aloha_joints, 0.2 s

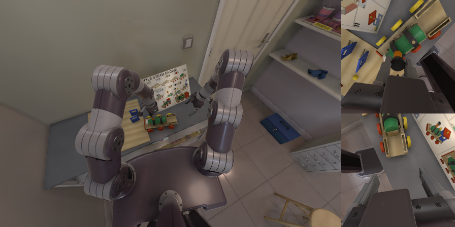R joints 22 50 -9 117 -137 -42 32, 427 -224 168, 2 49 -87, 100 -3 1, 94. L joints -23 35 15 101 0 28 -31, 431 31 161, 1 0 -100, -80 -59 -1, 33. Torso joints 796. Base. Camera 10 -15 837, 51 -10 -85, -19 -98 0
[-0.401, 0.618, 0.254, 1.763, -0.001, 0.492, -0.533, 0.35, 0.377, 0.865, -0.156, 2.034, -2.385, -0.735, 0.563, 1.00, 0.796, 0.000, 0.000, 0.000]

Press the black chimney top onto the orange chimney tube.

[-0.400, 0.629, 0.258, 1.758, -0.001, 0.481, -0.534, 0.24, 0.377, 0.865, -0.156, 2.034, -2.385, -0.735, 0.563, 1.00, 0.796, 0.000, 0.000, 0.000]
